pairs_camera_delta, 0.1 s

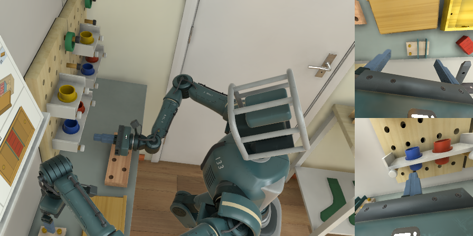R -299 72 1183, -98 -13 -12, 1 -73 68, 0. L -329 265 910, -18 67 72, -28 66 -69, 110. Base. Camera 1133, 18 -67 -72

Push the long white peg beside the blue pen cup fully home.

R: position x=-1 y=+33 z=-29 rotation rx=+0.0 ry=+0.0 rz=-0.1 grip=+1 | L: position x=+0 y=+0 z=+0 | base forward=+0 left=+0 turn_left=+0.0
